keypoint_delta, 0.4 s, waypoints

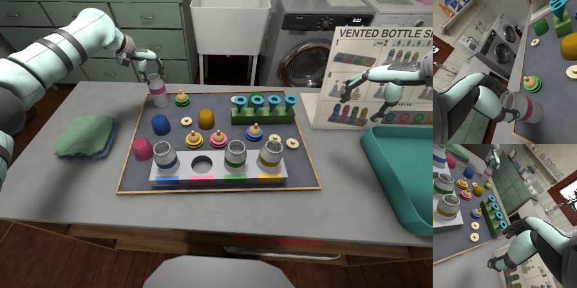R 305 278 299, 0 100 0, -52 0 85, 56, tips 13 5 104, 17 74 105, 3 74 106. L -214 374 552, 0 100 0, -69 0 -72, 36, tips 13 -14 105, 18 -63 106, 3 -62 105. Base. Head 3 45. Camera 493, -1 81 59, 100 1 0

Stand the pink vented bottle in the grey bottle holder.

R500500500t500500500i500499500m500500500 L500495500511500512490500487t501482496i500512497m501506498 B500500500
